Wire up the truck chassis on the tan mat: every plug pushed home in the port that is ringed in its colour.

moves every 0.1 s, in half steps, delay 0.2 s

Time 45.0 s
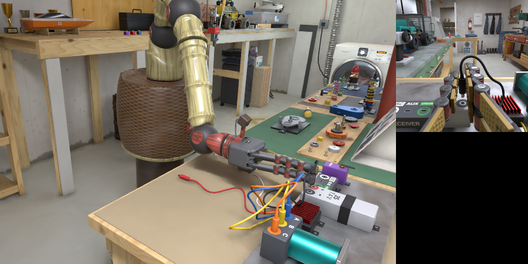C520 R561579407581500441441497419010e486499515

R499508502
R499508502
R499506504
R501510504501500502500
R500516506
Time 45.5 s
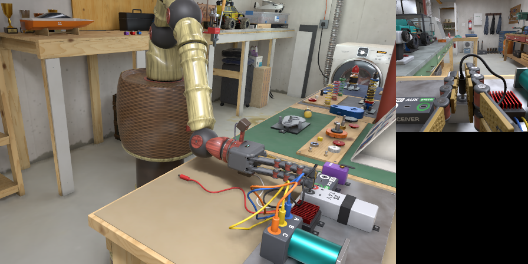C520 R561582407581500441441498419010e486501514

R498522506503500503500
R498528508505500504500
R498532508505502506500
R497536510506502508500
R497534510
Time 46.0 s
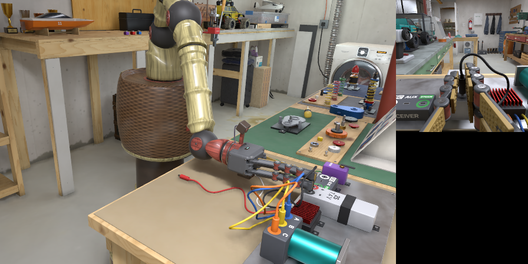C520 R561583407581500442442498419010e486503513

hold
R498524508505500504500
R500516506503500503500
R500506506504500501500
R501500504502500501500
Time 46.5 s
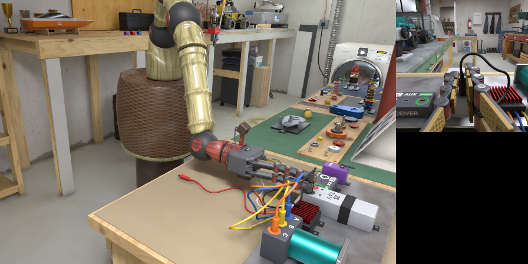C520 R561585407581500441441497419010e486504513

R501498504
hold
hold
R501498504500500500510
hold
